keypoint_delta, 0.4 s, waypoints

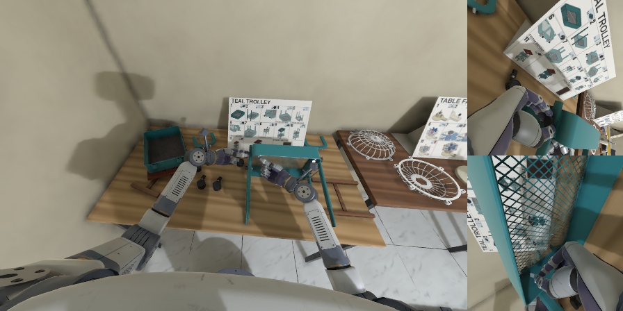R 120 530 432, -81 -30 50, 7 80 60, 0, tips 16 38 124, 17 53 126, 6 44 68, -10 41 60, -22 40 55. L 53 519 452, 100 3 -9, -5 -66 -75, 14, tips 16 -31 124, 24 -60 125, 6 -61 125, -10 -43 55, -22 -42 50. Base. Head 5 49. Camera 678, 0 76 65, 100 0 0

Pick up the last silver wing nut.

R498500501500500500500500500t501505499i501495499m500500500r500500500l500500500 L501500500501509510499491489t501489497i499505498m500506498r500500500l501501501 B500500500 E500500
